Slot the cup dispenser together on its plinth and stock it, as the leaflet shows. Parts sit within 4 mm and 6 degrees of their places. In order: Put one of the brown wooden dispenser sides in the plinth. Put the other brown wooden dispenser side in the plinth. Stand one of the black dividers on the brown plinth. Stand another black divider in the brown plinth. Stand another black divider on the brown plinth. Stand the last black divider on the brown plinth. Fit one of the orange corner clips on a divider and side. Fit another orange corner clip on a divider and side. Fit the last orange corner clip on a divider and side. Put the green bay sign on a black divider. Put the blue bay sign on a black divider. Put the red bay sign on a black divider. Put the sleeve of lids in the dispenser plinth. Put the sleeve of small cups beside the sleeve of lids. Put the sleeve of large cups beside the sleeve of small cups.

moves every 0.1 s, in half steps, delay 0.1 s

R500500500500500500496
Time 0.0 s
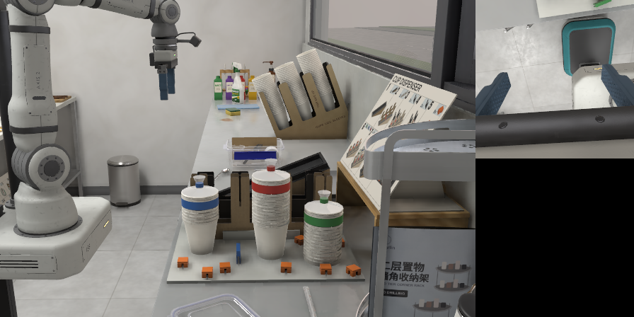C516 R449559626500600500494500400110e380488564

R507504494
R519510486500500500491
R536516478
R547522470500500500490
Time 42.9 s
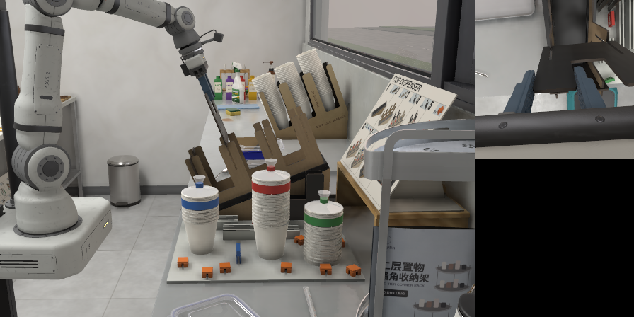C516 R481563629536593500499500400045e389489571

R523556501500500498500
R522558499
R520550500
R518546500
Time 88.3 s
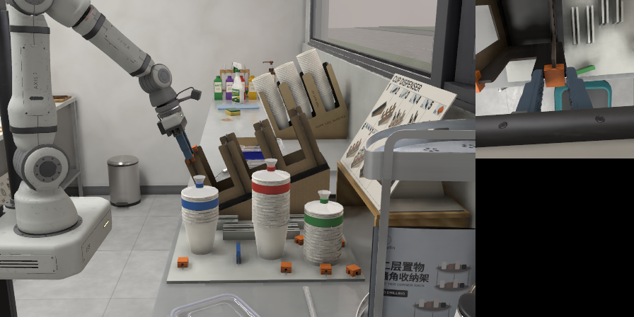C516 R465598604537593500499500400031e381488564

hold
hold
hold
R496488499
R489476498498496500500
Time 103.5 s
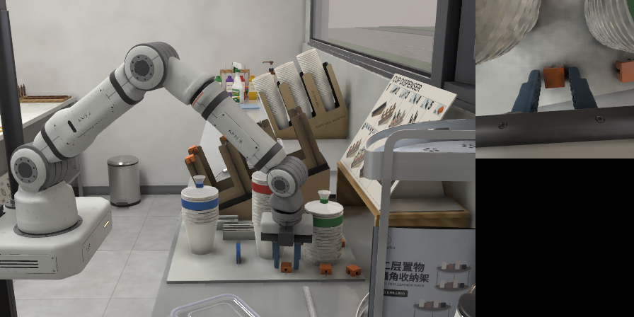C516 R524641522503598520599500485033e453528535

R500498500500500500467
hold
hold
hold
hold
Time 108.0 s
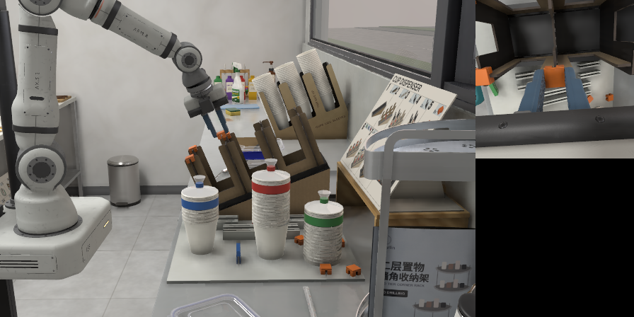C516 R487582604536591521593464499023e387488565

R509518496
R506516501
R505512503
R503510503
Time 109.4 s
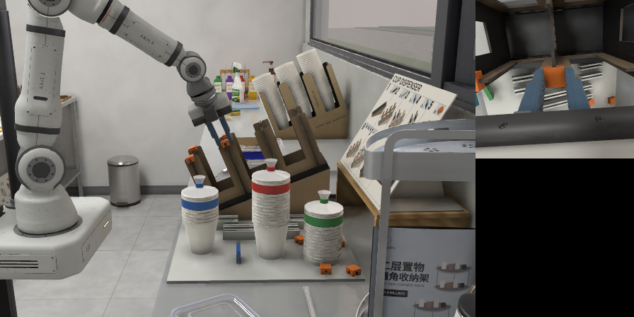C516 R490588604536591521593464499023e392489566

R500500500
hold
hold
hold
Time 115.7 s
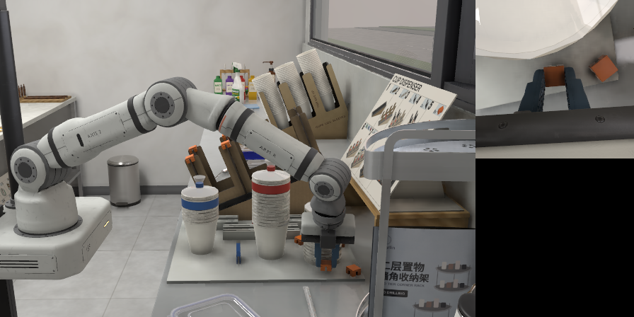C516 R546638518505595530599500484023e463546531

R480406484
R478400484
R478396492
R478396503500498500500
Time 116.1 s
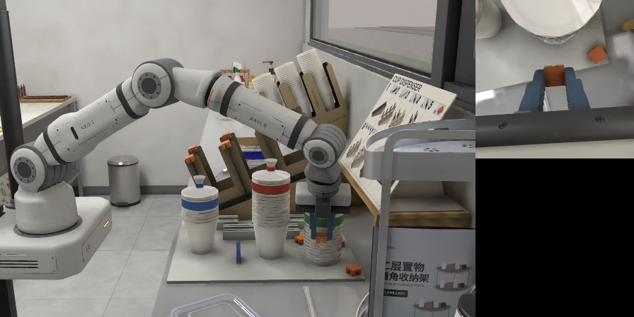C516 R542618515505595530599499484023e457536531

R475398516500498498500
R474402530500498498500
R474408549501498496500
R475418563501498494500
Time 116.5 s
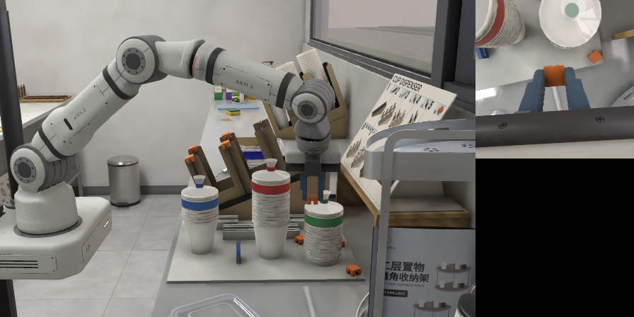C516 R537597519507595530599498485023e449524534

R475430573501496494500
R475440583500496492500
R477450591500496492500
R477456595500496492500
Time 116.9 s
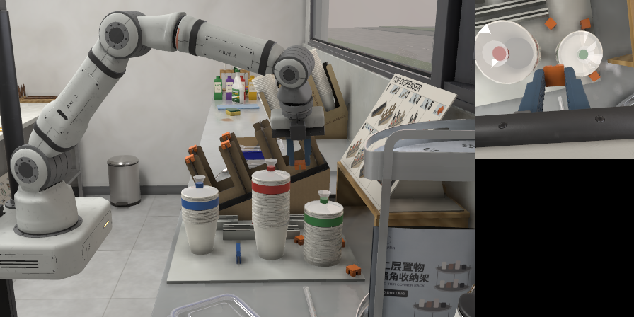C516 R532583536511595530599492488023e439511543

R478460597500496492500
R478464597500498492500
R476468599500498492500
R476470599500496492500
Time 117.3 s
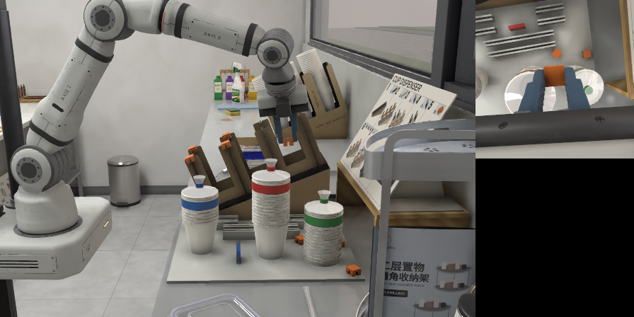C516 R528575556517594530598486490023e429503553

R477474601500496490500
R477478601500496490500
R475482602500496492500
R475484602500496492500
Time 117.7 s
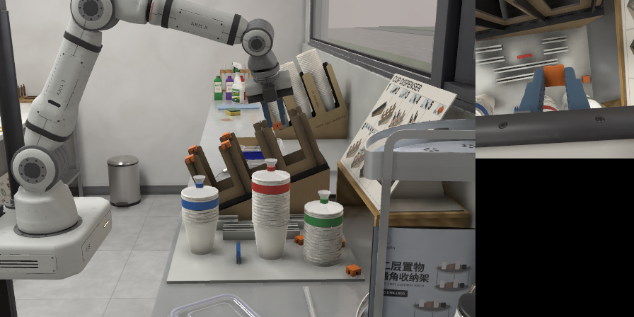C516 R523569578522593530597479493023e419497561

R475490604502496489500
R475492604502496489500
R475494604500498492500
R477498603500498492500
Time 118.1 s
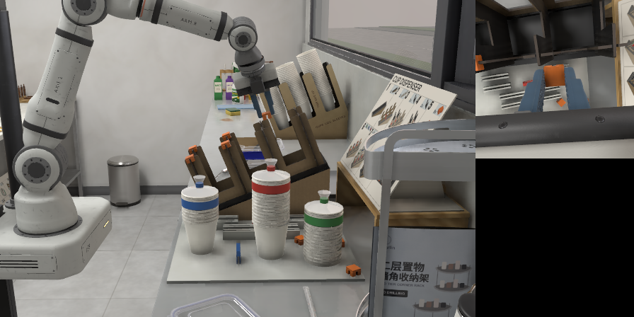C516 R518567600528591531596472495023e412494567

R477498603500496490500
R475500602500496490500
R479506594500496492500
R487514581499496494500
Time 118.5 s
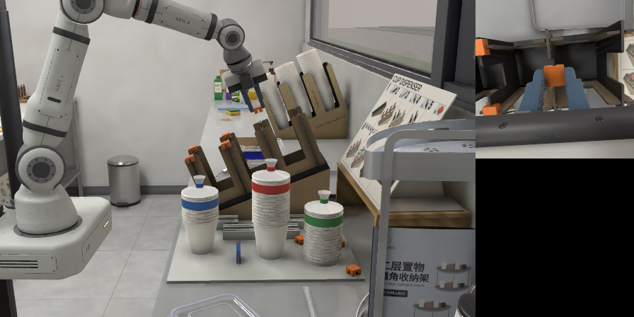C516 R513567622534589531594465497023e408493572

R498520549499498496500
R504522520
R505514503
hold
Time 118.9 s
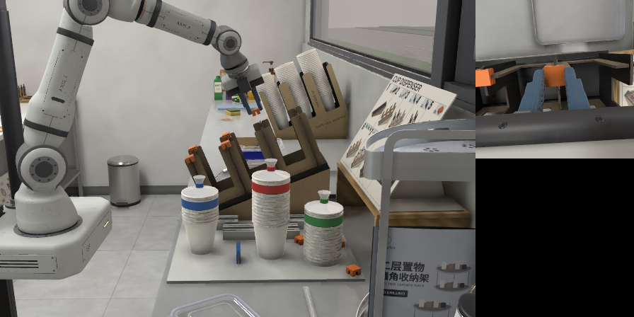C516 R512571631535588531593463499023e409494576

hold
hold
R503510495
R509518494
R509520496
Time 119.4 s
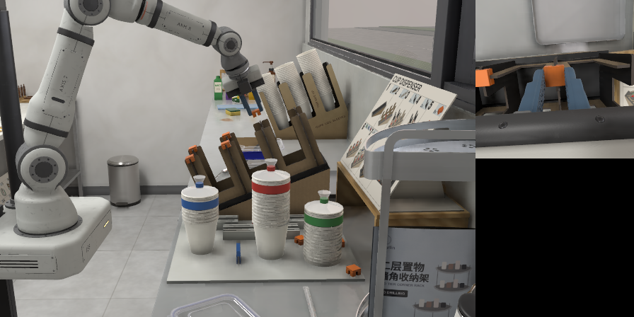C516 R513572630536588531593463499023e410495576

R508514500
R505510503
R503510505
R503512505
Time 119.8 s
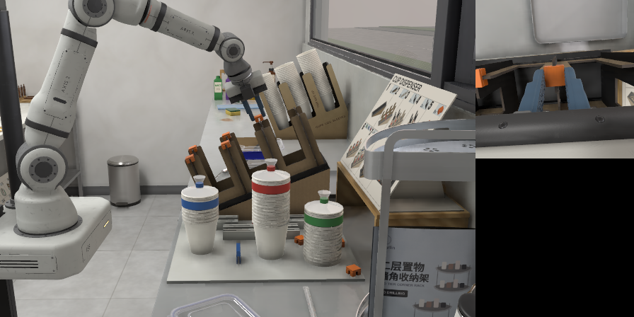C516 R515576630535588531593463499023e412495577

R504512501
hold
hold
hold
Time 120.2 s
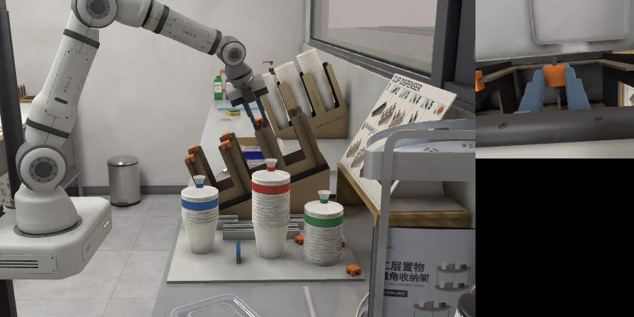C516 R515578630535588531593463499023e414496577

hold
hold
R500502500
R502504500500500500510
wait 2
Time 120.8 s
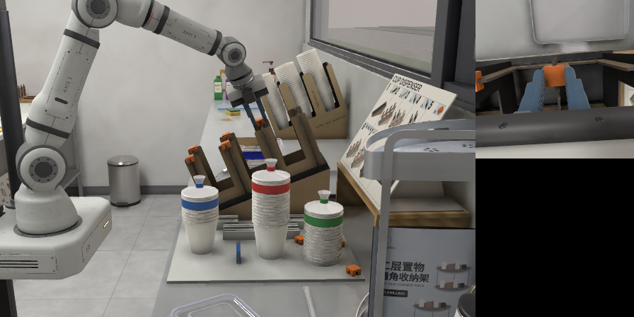C516 R516579630535588531593463499026e414496578

hold
hold
hold
R495488495
R491474488
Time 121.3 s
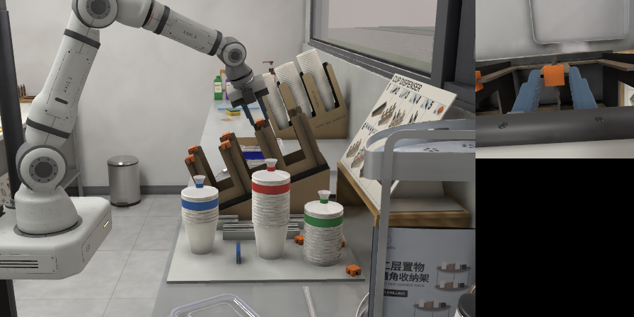C516 R516579630535588531593463499033e414496578

R493454467494498499503
R500442445488496501506
R514442423482494502500
R527456406476492503500
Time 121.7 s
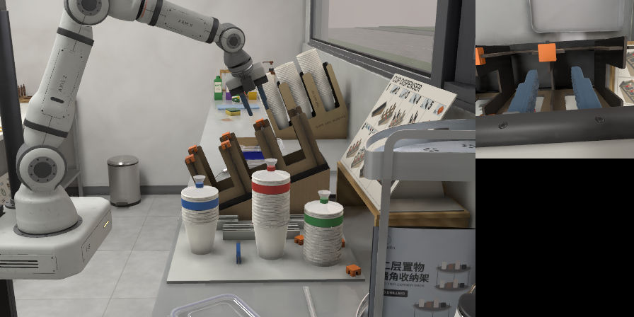C516 R515568622535590527593463503039e410494575

R535484396470490504500
R537514396470490504500
R534544403470492504500
R530566412470492504503
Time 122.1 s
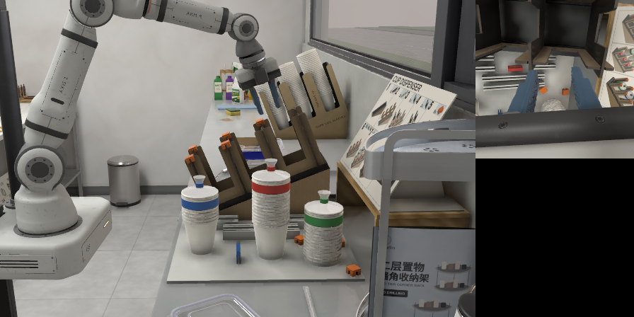C516 R522567601531595511593468516039e414495572

R528582422471490506500
R527592433471490506500
R522598442471490506500
R520600449469488507500
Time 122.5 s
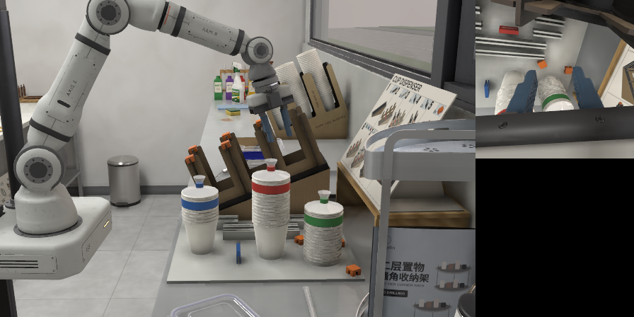C516 R527584585526596493593477529042e423500571

R519600453469488509500
R519600455469490509500
R517594455472492510500
R514584462475492509500
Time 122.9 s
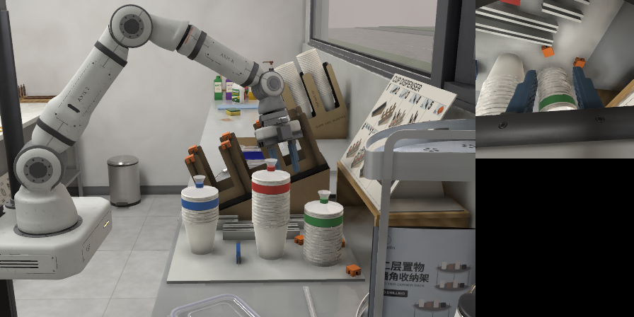C516 R531606575521594474591491540042e436507574

R512560471483494506500
R508538482488496503500
R502516491
R500506498498498500500
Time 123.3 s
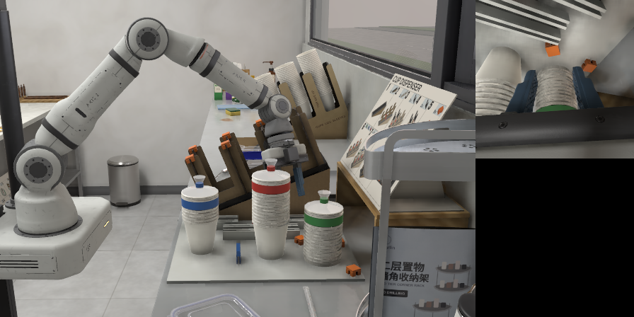C516 R533617569518591464590500544042e444515575

hold
hold
R502508498500502500500
R502520491500506500500
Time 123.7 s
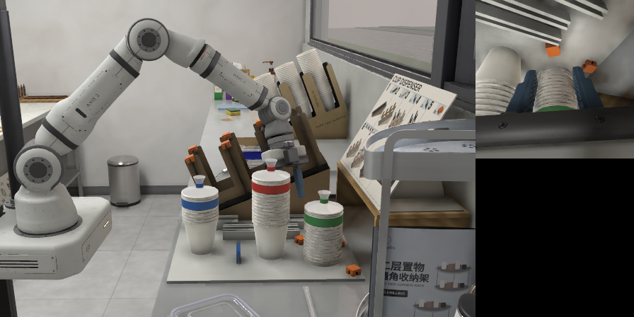C516 R533618569518591464589500545042e445515575

R506540482500512500500
R511556475500514500500
R513568473500516500500
R512570471500518500500
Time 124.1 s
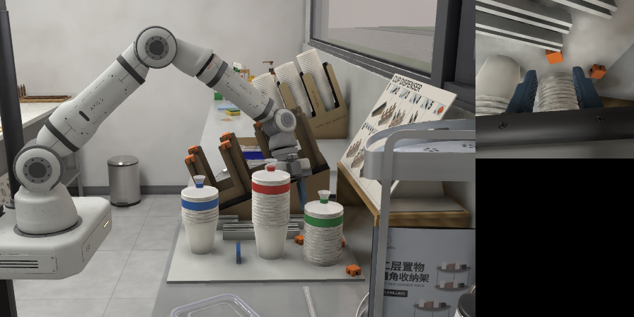C516 R535627565515591462593500537042e450520575

R511560473500514500500
R508546480500508498500
R505532487
R502522489
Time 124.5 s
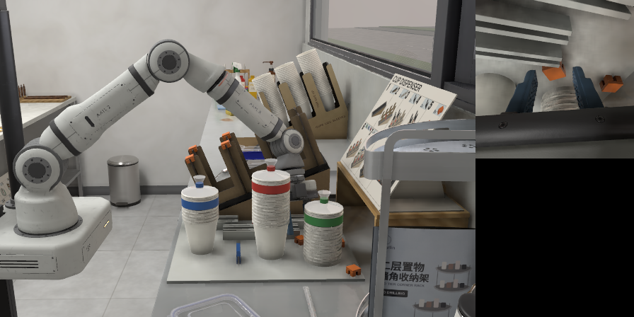C516 R537639560512591461596500528042e457528573

R501512494
hold
hold
R500498500500500500460
R500500500500500500460
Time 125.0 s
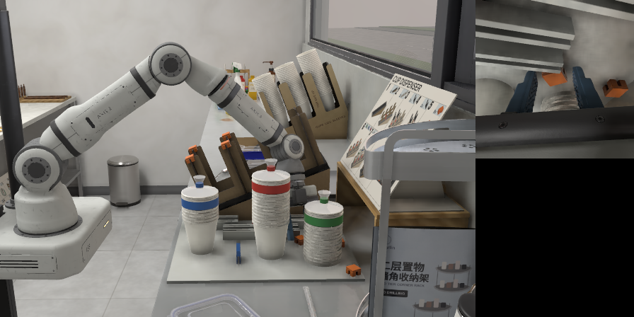C516 R537641559512591461596500529042e458530573

R500500500500500500460
R498500500500500500463
hold
hold
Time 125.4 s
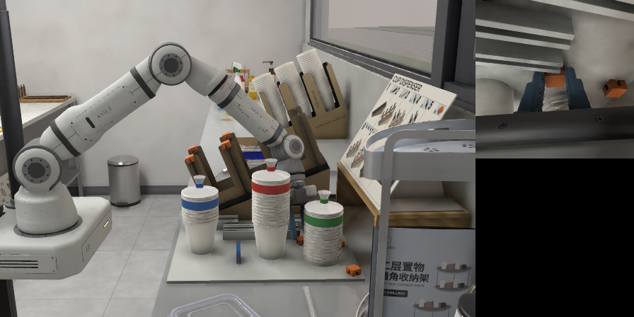C516 R537641559512591461596500528024e458530573

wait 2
R500486500
R500470500
R500442500
R498420500
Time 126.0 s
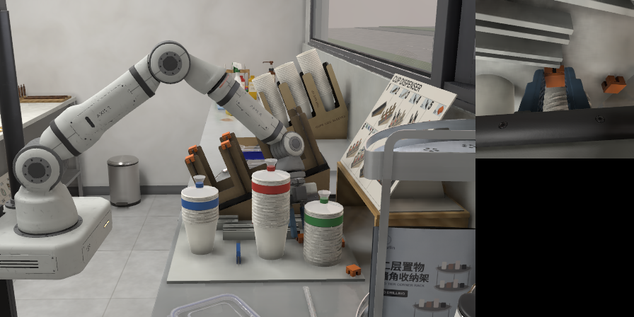C516 R537638559512591461596500529023e457528573

R498400500
R498394500
R500390500
R498390502
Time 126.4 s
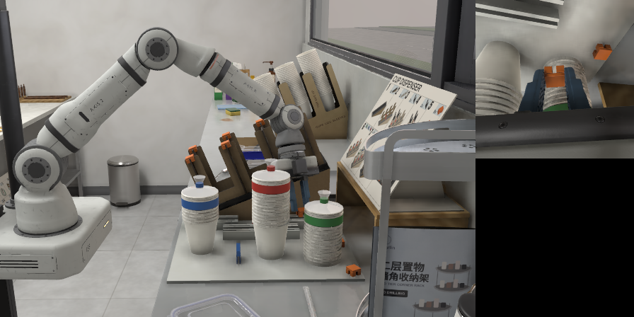C516 R537619559512591461596499529023e450519572

R494392510500502500500
R488394519499504496500
R480400533500506492500
R473408547500508490500
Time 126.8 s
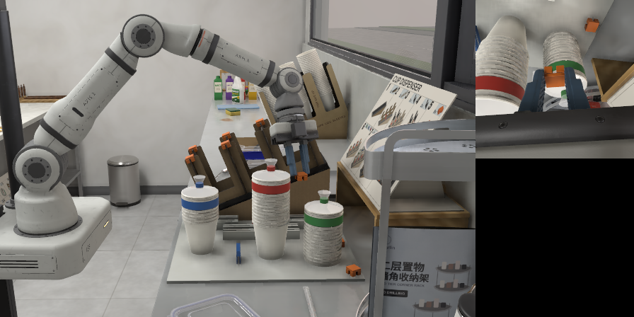C516 R536596561513591461596498527023e442512572

R466418560501512487500
R462428570501514484500
R457440577502514481500
R453452584502514481500
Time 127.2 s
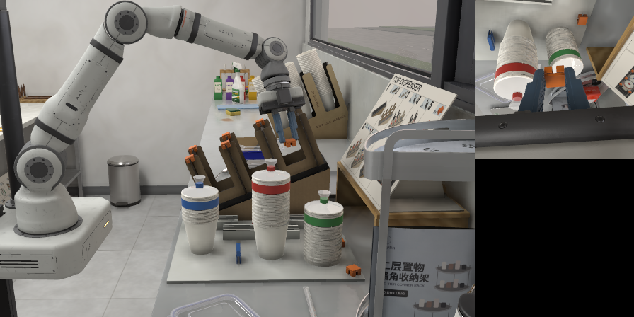C516 R530578573519590460597489520023e431504575

R449468589502516481500
R450482591504516479500
R453496586504516479500
R457504577504514481500
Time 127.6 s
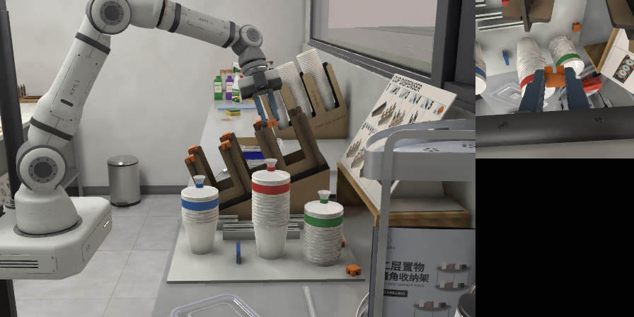C516 R520571592528587459596474509023e420499580

R469506558503510487500
R481504535503506493500
R493502516502502498500
hold
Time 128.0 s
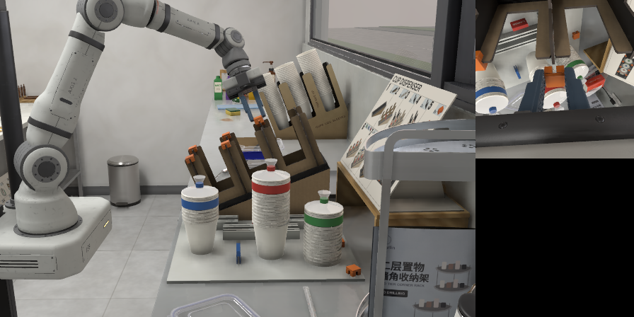C516 R513572604533584458593464501023e415498584

R500500500
hold
hold
hold
R504508501
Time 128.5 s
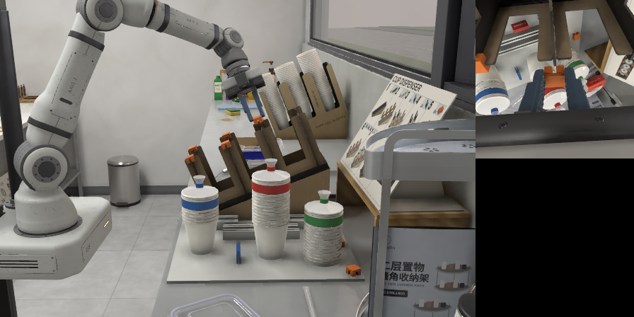C516 R512572605533584458593463500023e415498584

R507518503
R509520502
R506516501
R504512499
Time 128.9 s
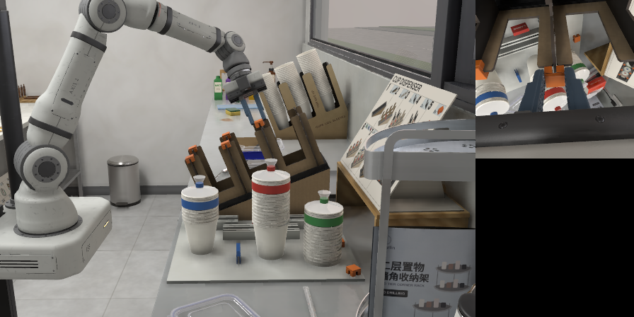C516 R514575605533584458593464500023e417499585

R504510499
R506512499
R506512499
R502508500
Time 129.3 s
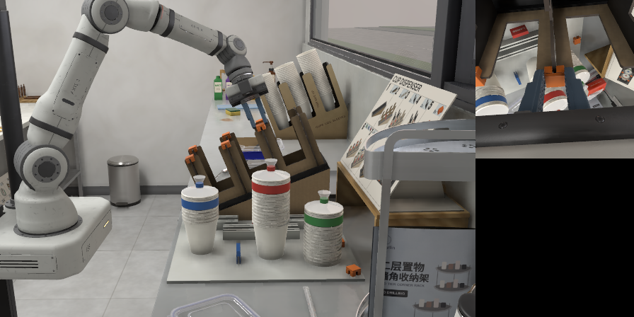C516 R515577605533584458593463500023e418500585

hold
hold
hold
R502502500
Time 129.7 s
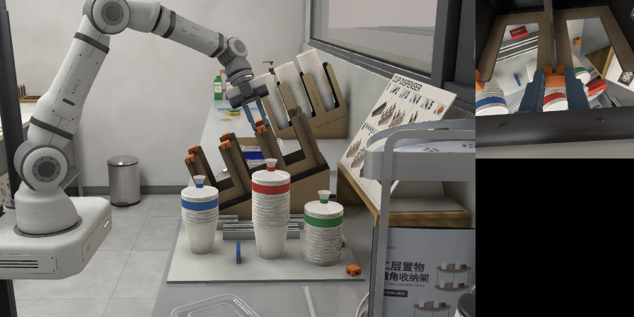C516 R515578605533584458593463501023e419500586

R502506500500500500510
hold
hold
hold
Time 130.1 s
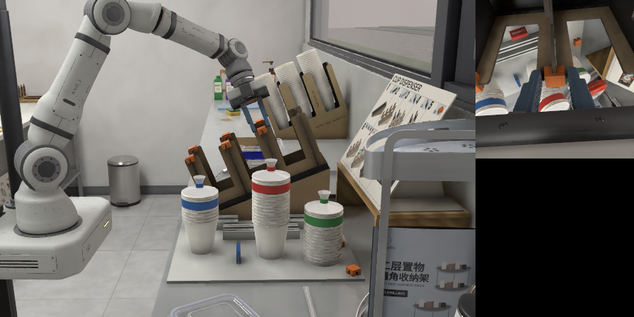C516 R515579605533584458593464501033e419500586

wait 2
R495488505
R491478508502500500500
R495468495511504496500
R500468471521510493503
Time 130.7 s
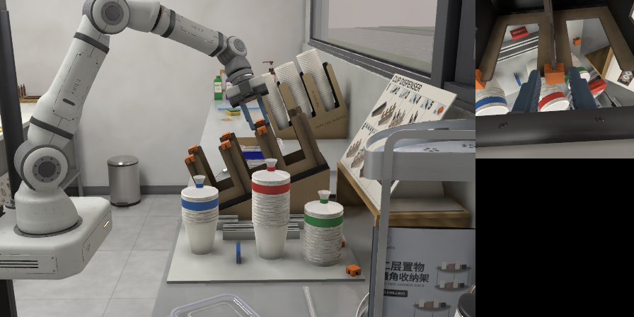C516 R515577606533585459593463500033e418500586

R513480438525512495500
R525494415528512496504
R530500403528512496500
R530500400527514494500
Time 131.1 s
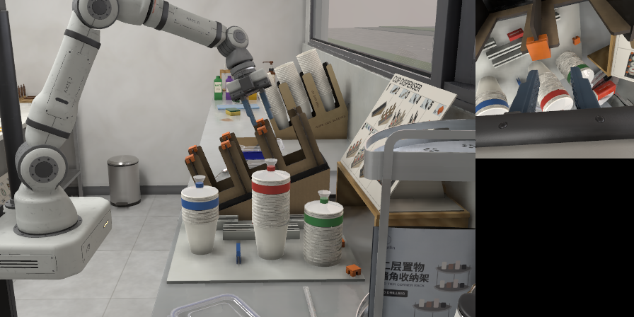C516 R517573595534589471591461486037e414496577

R528502402527514494500
R530506402526514496503
R530510403526512498500
R530514403526512498500
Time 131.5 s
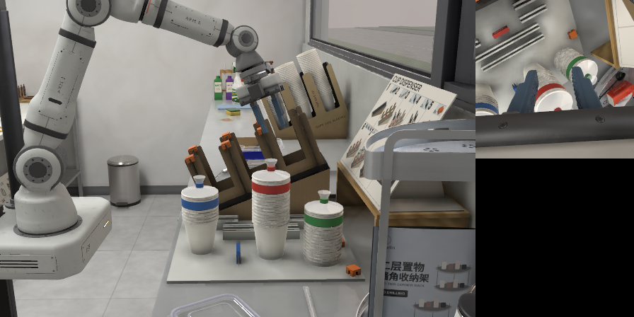C516 R523573574535593486587462469040e414495568

R528518404526514498500
R528522404526514498500
R531526405526512498500
R529530406527512500500
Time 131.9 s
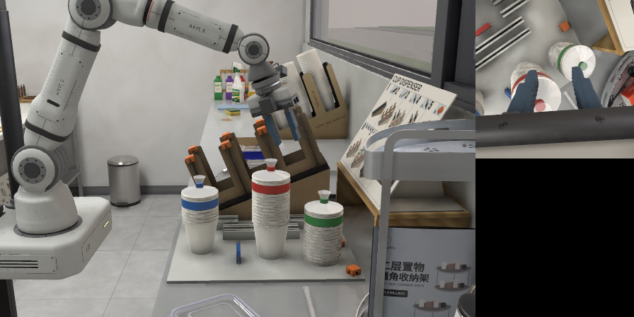C516 R529577553535594501583469454040e419497559

R527534408527512500500
R528540410525512501500
R528544412523512503500
R531550416523512503500
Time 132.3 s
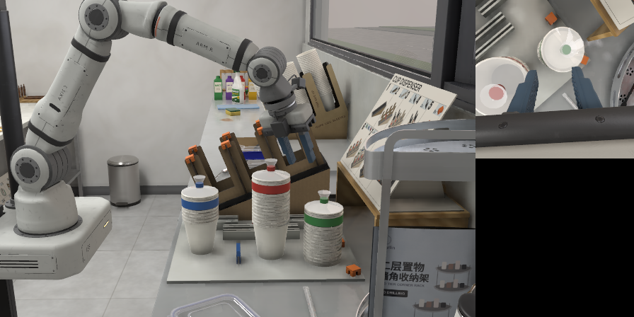C516 R535584533536592516579480442040e429503548

R533558423523512501500
R534566431521510502500
R537576443517508503500
R542586456515508503500
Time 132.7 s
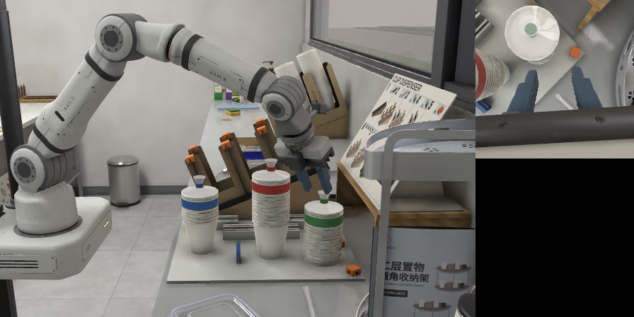C516 R542597517535589528574492433040e440514535

R543592472513506501500
R540594485508504500500
R536590498
R532580507502502500500
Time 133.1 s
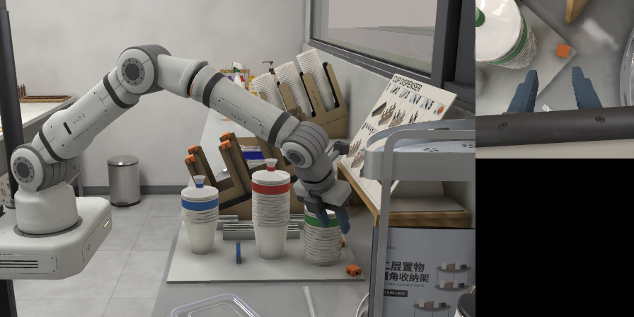C516 R551616510535587535571500430040e452530527

R524558509
R514536507
R507514503
hold
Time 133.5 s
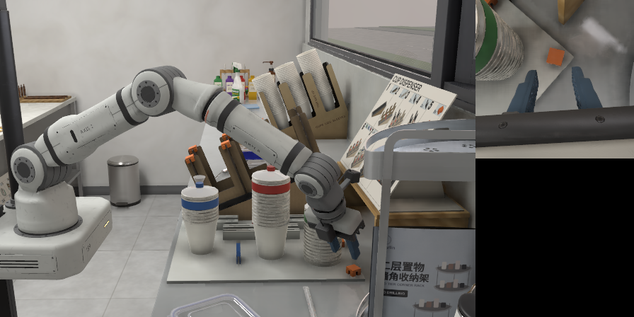C516 R556629511535587535570500429040e458540526

hold
R498500500
hold
R503506503
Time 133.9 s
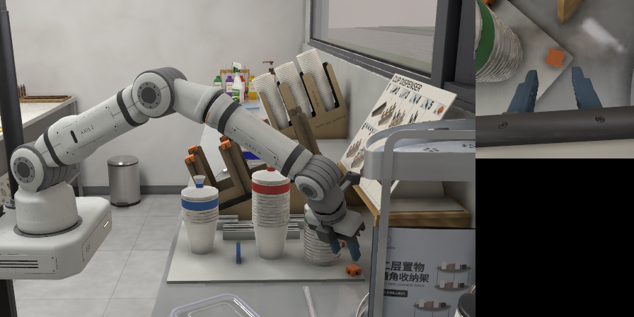C516 R556630512535587535570500429040e458540526

R508514507
R515528513
R518538519
R518540519
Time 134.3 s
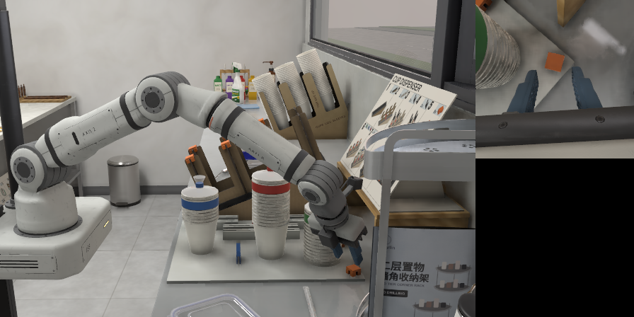C516 R558634513535587535570500429040e460543526

R516534515
R510524510
R508518509
hold
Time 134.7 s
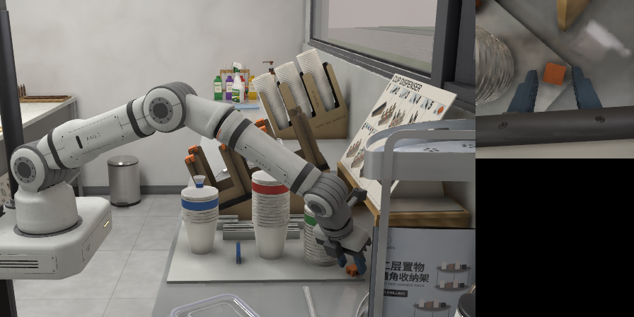C516 R561641516535587535570500429040e463548527

hold
hold
R500500500500502500460
hold
hold
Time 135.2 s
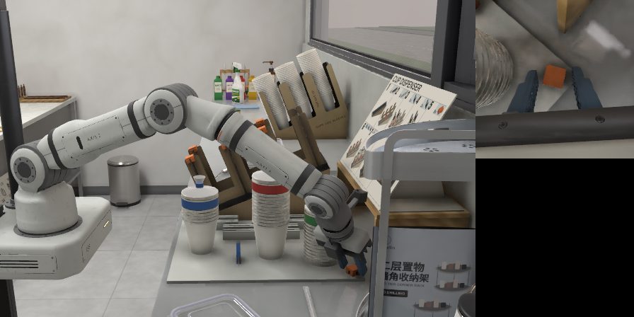C516 R562641517536587535570500429040e464549528

hold
hold
hold
hold
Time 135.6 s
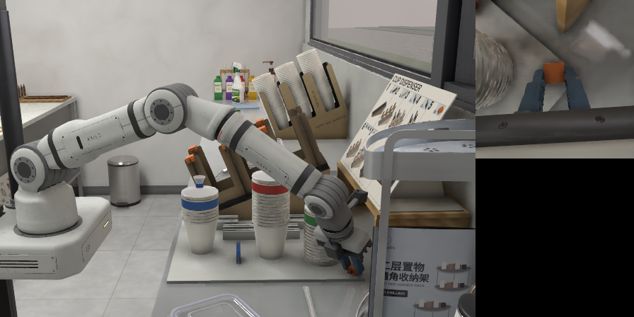C516 R562641517536587535570500428023e464549528

hold
R493488495
R486474491
R475450487
R462432484
R453414479
